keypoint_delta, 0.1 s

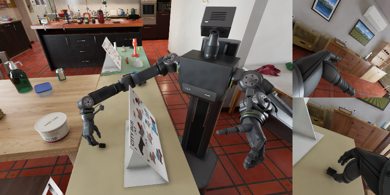R -257 610 526, 34 94 -4, -10 0 -99, 32, tips 13 17 104, 20 61 105, 5 61 105, -8 34 55, -17 33 50. L 231 330 263, -93 23 -30, -31 -1 95, 81, tips 13 10 103, 18 -89 104, 3 -89 105, -11 -90 102, -24 -88 86. Base. Camera 1425, 0 55 83, 100 1 0

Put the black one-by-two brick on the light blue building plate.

R503504500500500505499500496t500500500i500500500m501501500r500500500l500500500 L500500500 B500500500
